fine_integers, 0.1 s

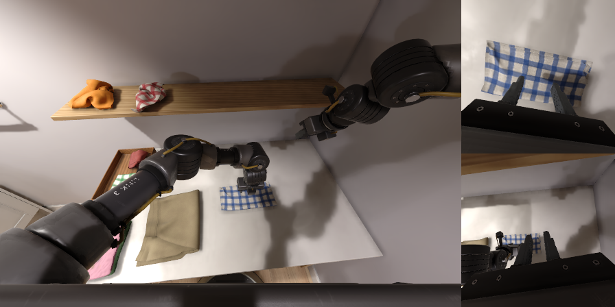R 537 -252 1171, 51 14 -85, 26 -96 0, 23. L 497 -83 852, 21 2 -98, 9 -100 0, 55. Base. Head 0 48. Camera 129 0 1524, 67 0 -74, 0 -100 0
53664,-25226,117134,-29234,-3921,-8425,2258,49749,-8319,85223,-31099,-1430,-3334,5470,0,0,0,-10,8367

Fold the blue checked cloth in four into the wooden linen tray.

53685,-25249,117112,-29235,-3921,-8425,2258,49764,-8335,84905,-31103,-1409,-3343,5470,1,0,-6,-31,8375
